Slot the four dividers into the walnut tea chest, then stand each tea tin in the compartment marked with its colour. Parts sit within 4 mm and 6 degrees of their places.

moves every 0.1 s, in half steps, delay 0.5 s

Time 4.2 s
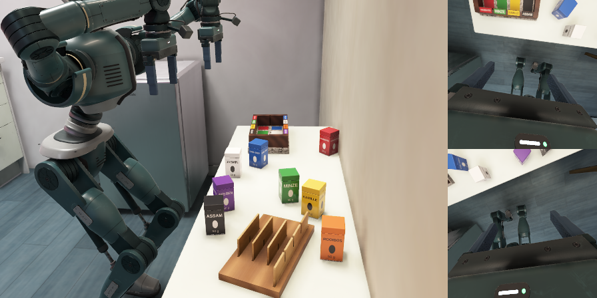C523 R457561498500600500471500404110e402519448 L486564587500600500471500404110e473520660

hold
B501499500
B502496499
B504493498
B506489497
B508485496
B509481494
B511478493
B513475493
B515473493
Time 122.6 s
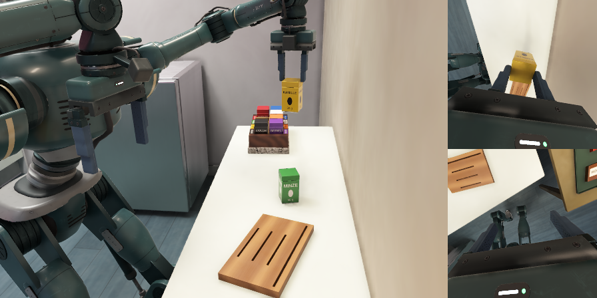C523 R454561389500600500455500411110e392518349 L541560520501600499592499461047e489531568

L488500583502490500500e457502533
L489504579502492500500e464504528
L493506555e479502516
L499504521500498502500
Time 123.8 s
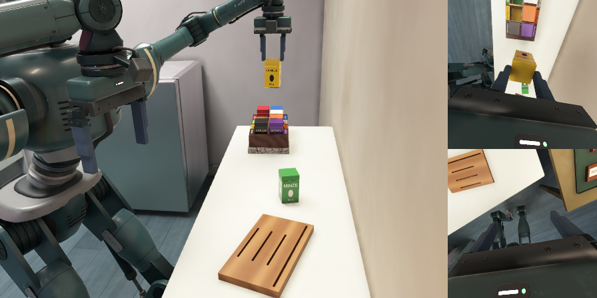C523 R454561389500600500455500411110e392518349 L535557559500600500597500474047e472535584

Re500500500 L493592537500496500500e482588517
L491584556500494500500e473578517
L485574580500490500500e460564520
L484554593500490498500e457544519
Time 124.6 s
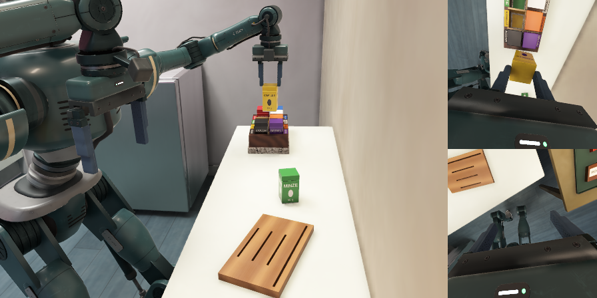C523 R454561389500600500455500411110e392518349 L532585573500600499598500479047e466558590

L498508517500498500500e493496504
Le500500500
hold
hold
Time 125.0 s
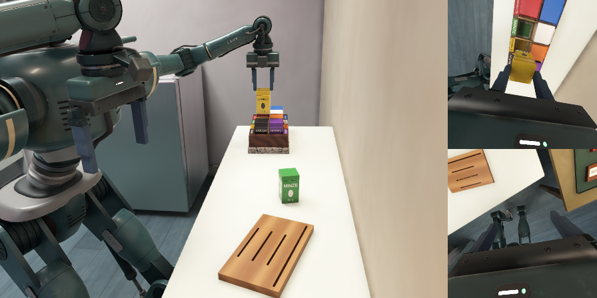C523 R454561389500600500455500411110e392518349 L529589590501600500599499485047e459561592

L500514500
L500530500
L500544500500502502500
L500550500
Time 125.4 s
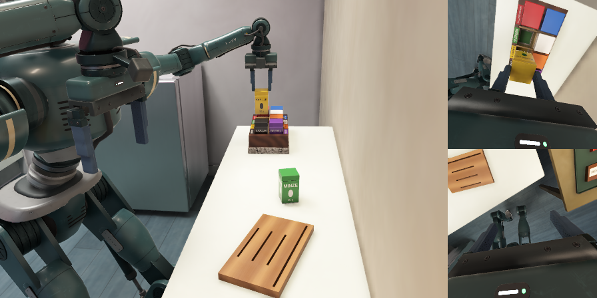C523 R454561389500600500455500411110e392518349 L529590592501600500599499486047e458561593

L500556500500500500500
L500556500
L500554500
L500550500
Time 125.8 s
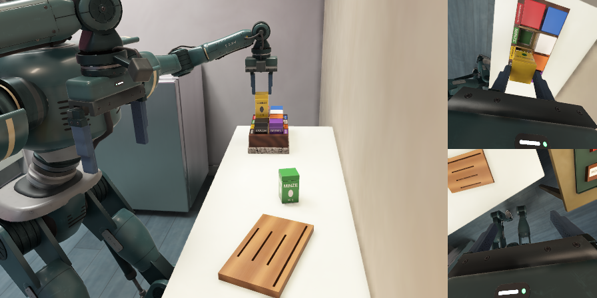C523 R454561389500600500455500411110e392518349 L529595592500600500599500486047e457561593

L500538500e498506500
L500522502e496510499
L500508502
hold
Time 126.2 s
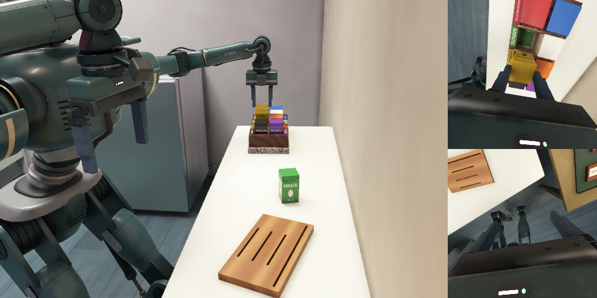C523 R454561389500600500455500411110e392518349 L529608592500600500599500486047e455562594

hold
hold
L500500498500500500510
L500500498500500500508
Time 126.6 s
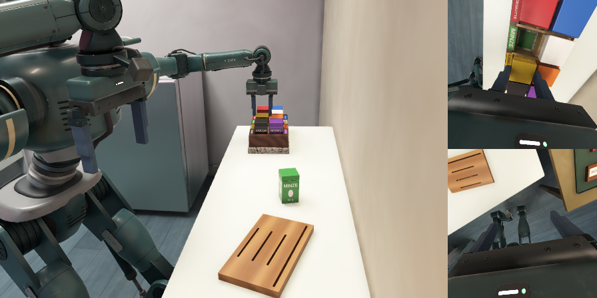C523 R454561389500600500455500411110e392518349 L529613592500600500599500486047e454564594

L500500500
hold
hold
hold
L500486494500500500512
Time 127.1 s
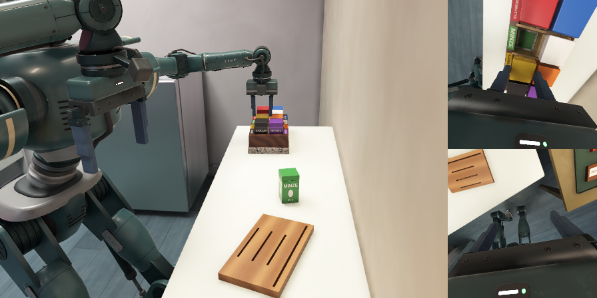C523 R454561389500600500455500411110e392518349 L529613592500600500599500486055e454564594

L502474483
L504474450500496500500
L505482414500494500500
L506488393500494500500
L506492385500494500500
L507496381500494500500
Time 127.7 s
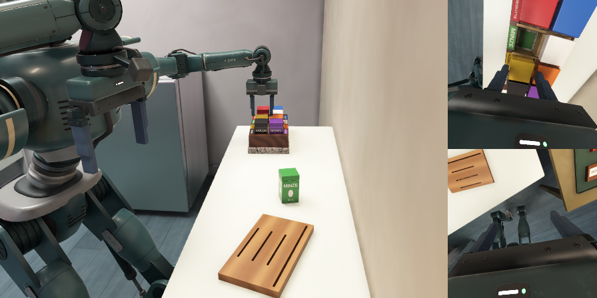C523 R454561389500600500455500411110e392518349 L529612591500600500599500486065e455563594

L507500381500494500500
L508500383498492500500
L507502381498492500500
L509504378498494500500
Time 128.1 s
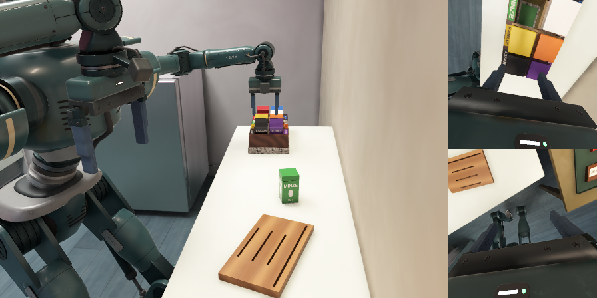C523 R454561389500600500455500411110e392518349 L531608572500600500599500490067e460559592

L507504379500494498500
L507506381500492498500
L507508381498492500500e569462429
L510510382498494500500e565462422
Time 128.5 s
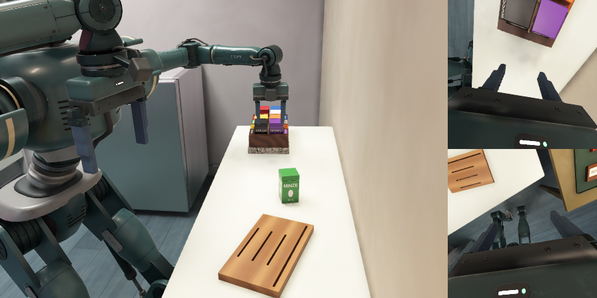C523 R454561389500600500455500411110e392518349 L532608546500600501600500495067e472551587

L510510382498494499500
L506516385500494498500
L506520393500494498500
L505520422
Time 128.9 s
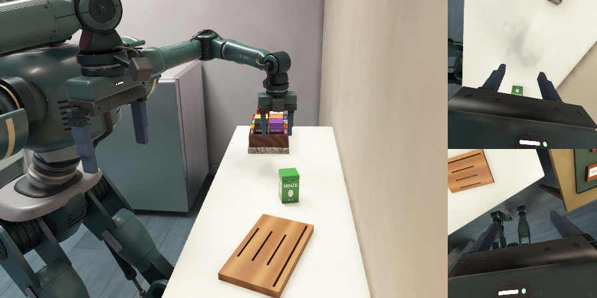C523 R454561389500600500455500411110e392518349 L534609520500600501600500500067e487543574

L503520456498498500500
L501512481
hold
hold
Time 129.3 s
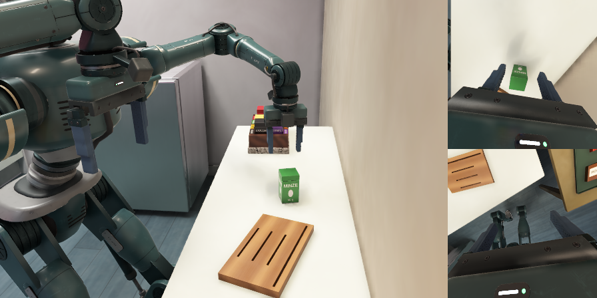C523 R454561389500600500455500411110e392518349 L536612495500600501600500505067e500539554

hold
L500510502
L500520502
L499524502
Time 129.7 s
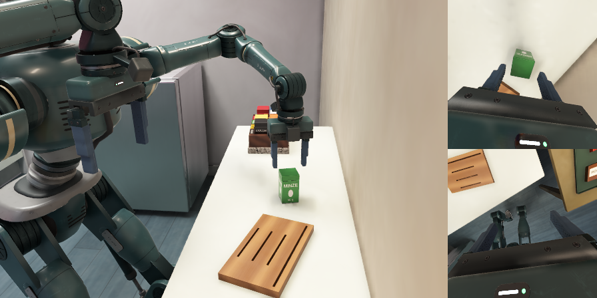C523 R454561389500600500455500411110e392518349 L537615486500600500600500507067e503540549

L500520500
L500512500
L500504500
L500500500500500498500
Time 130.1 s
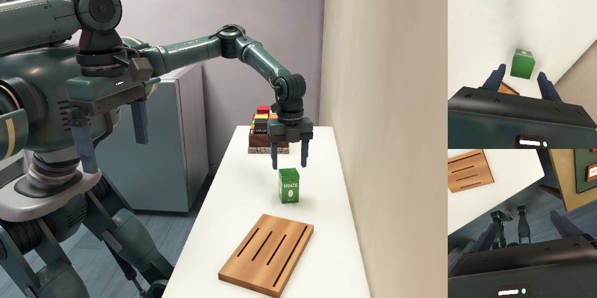C523 R454561389500600500455500411110e392518349 L537617486500600500600500506067e503541549

L500500500500500498475
hold
hold
hold
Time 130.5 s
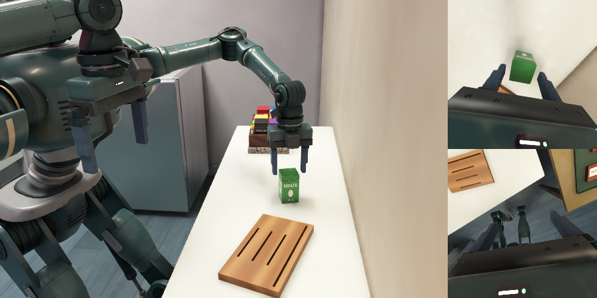C523 R454561389500600500455500411110e392518349 L536620486500600500600500506067e503542549

hold
hold
L500500500500500500494
hold
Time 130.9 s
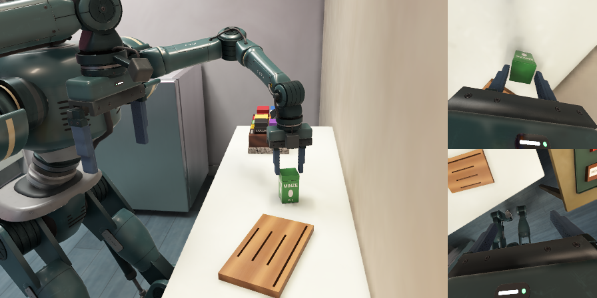C523 R454561389500600500455500411110e392518349 L536620486501600500600499506047e503542549

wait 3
L499484504
L499468513e493482512
L500452539500502500500
L499444570500504502500
L497446594500504502500
L497452602500504500500
L495458604500506500500
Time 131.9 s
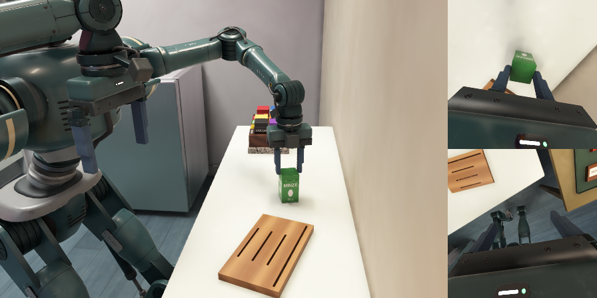C523 R454561389500600500455500411110e392518349 L536617487501600500600499506047e502540551

L496460606500506500500
L496464608502506501500
L496466608502506501500
L497468610
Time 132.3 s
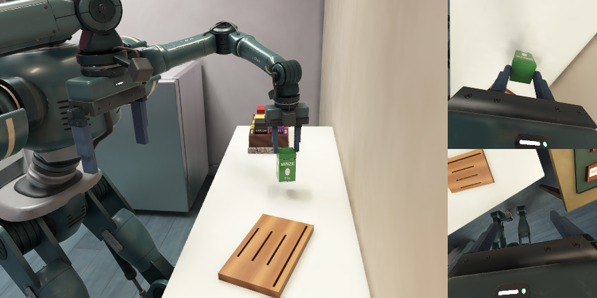C523 R454561389500600500455500411110e392518349 L536607503500600500600500504047e493539567

L497470612500504500500
L497472610500506500500
L497474610502506500500
L497476612502506501500
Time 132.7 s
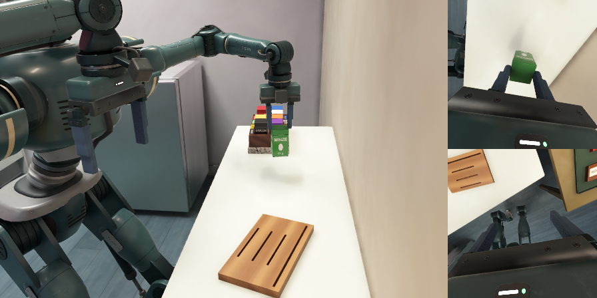C523 R454561389500600500455500411110e392518349 L534598529500600500600500499047e480545581

L497478612500506502500e470528512
L497480612500506500500
L497482612502506500500
L498484614
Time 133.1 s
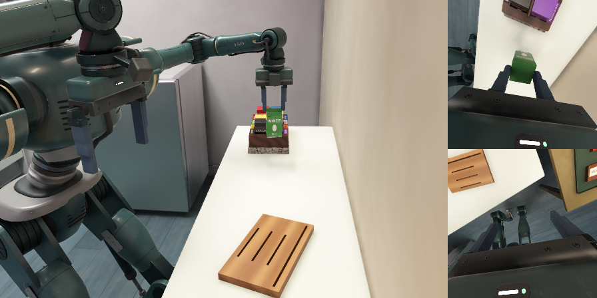C523 R454561389500600500455500411110e392518349 L533592553501600499600499495047e469552589

L498490614502504500500
L498500608502506500500
L496508600502506500500
L499516570e504504499
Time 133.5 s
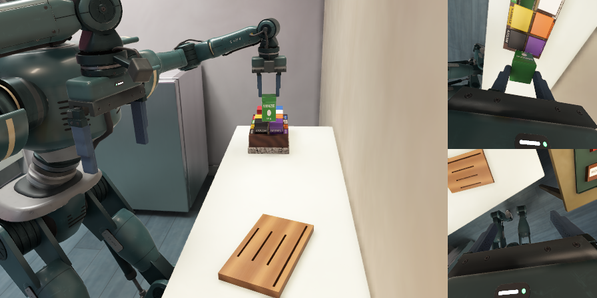C523 R454561389500600500455500411110e392518349 L532587577500600499600500490047e463557591

L500520539502502500500
L501514514
L501504504
hold
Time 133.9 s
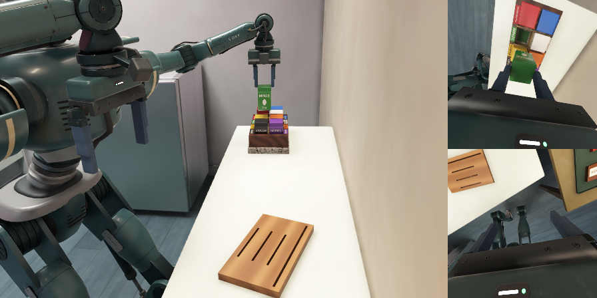C523 R454561389500600500455500411110e392518349 L531587600500600499599500487047e461558592

hold
hold
hold
L500514500
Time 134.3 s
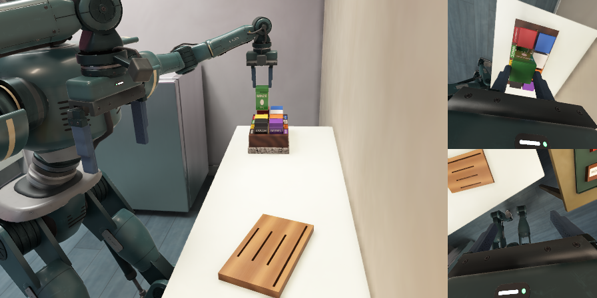C523 R454561389500600500455500411110e392518349 L531590605500600500599500486047e461559592

L500530500
L500544500
L500550500
L500554500
L500554500e494512501
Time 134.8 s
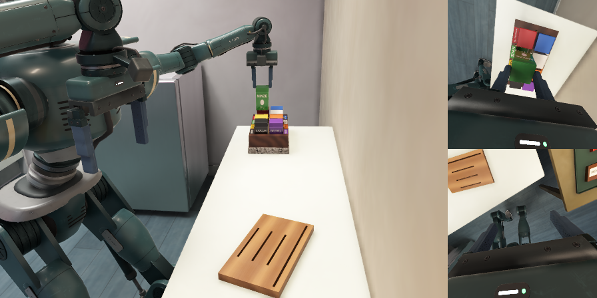C523 R454561389500600500455500411110e392518349 L531592605500600500599500486047e460559592

L500552500e492516500
L500548500
L498536500
L500522500
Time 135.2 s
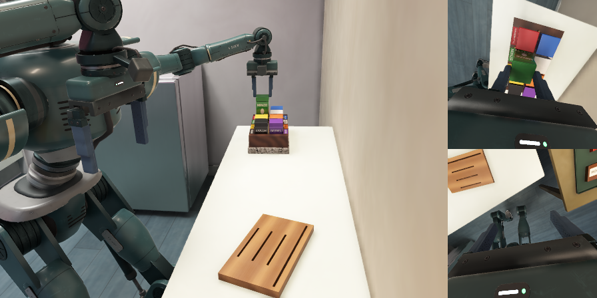C523 R454561389500600500455500411110e392518349 L531602605500600500599500486047e458561593

hold
hold
L500498500
hold
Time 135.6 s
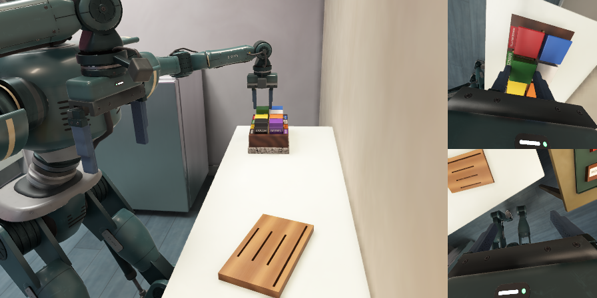C523 R454561389500600500455500411110e392518349 L531613605500600500599500486047e457563593

L500500500500500500510
L500500500500500500508
hold
hold
hold
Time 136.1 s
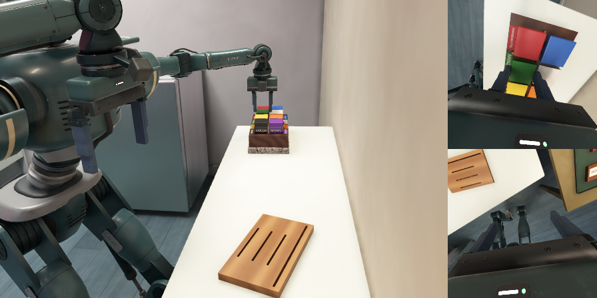C523 R454561389500600500455500411110e392518349 L531614605500600500599500486047e457563593

hold
L498482500
L496462499
L476436496
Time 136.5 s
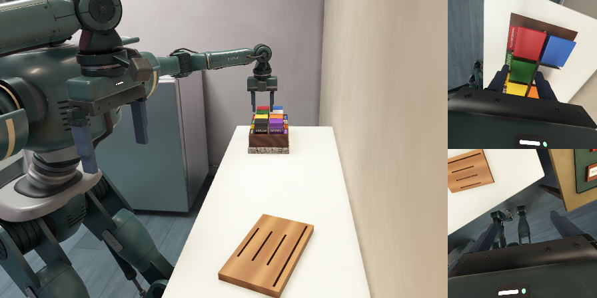C523 R454561389500600500455500411110e392518349 L531614605500600500599500486055e457563593

L455418495
L435418494e456504513
L426430492e444500514
L436450493e451492512
L458470496e469490508
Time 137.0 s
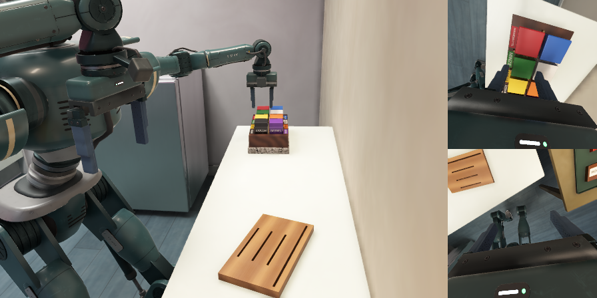C523 R454561389500600500455500411110e392518349 L527603605501600500599499486055e455563593

L479486499e484494504
Le494496501
hold
hold
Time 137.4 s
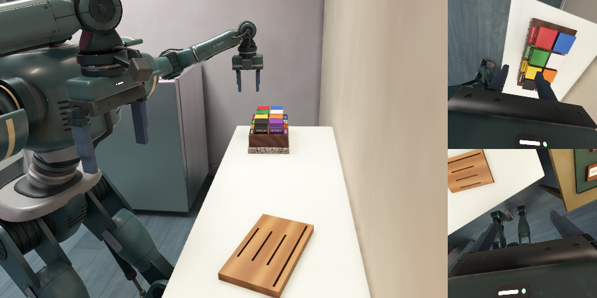C523 R454561389500600500455500411110e392518349 L514590603501600500599499486055e445563596

hold
hold
hold
hold
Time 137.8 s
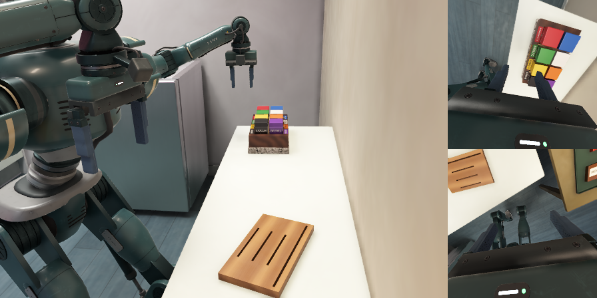C523 R454561389500600500455500411110e392518349 L512588603501600500599500486055e443562596

hold
hold
hold
hold
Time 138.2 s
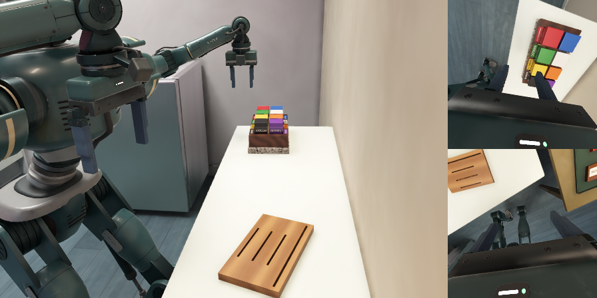C523 R454561389500600500455500411110e392518349 L512589603500600500599500486055e443562596

hold
hold
hold
hold
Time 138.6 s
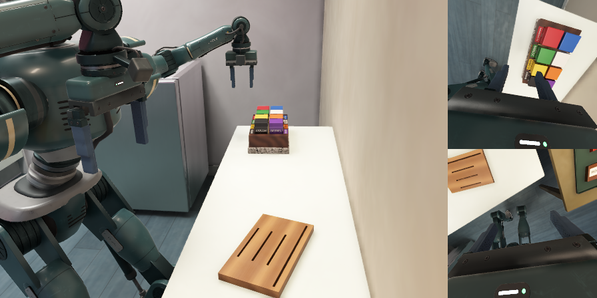C523 R454561389500600500455500411110e392518349 L512589603500600500599500486055e443562596

done
